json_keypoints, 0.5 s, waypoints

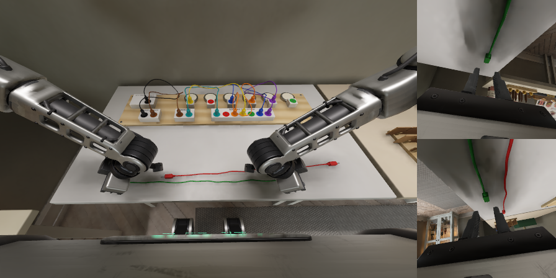R 256 -273 50, 2 -71 -70, 100 2 0, 32. L 257 294 51, -1 71 -70, -100 -1 0, 32. Base. Head -1 55. Camera 112 -1 464, 57 -1 -82, -1 -100 0
{"right": {"points": [253.6, -187.4, 134.9, 229.7, -273.1, 50.3, 281.4, -272.1, 50.5]}, "left": {"points": [258.2, 208.7, 135.3, 231.4, 293.6, 50.8, 283.1, 294.2, 50.7]}, "base": [0.0, 0.0, 0.000], "head": [-0.014, 0.961]}

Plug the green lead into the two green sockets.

{"right": {"points": [261.1, -184.9, 115.7, 239.3, -270.2, 31.1, 284.0, -270.1, 31.3]}, "left": {"points": [261.5, 207.1, 115.9, 238.9, 292.2, 31.4, 283.6, 292.4, 31.4]}}
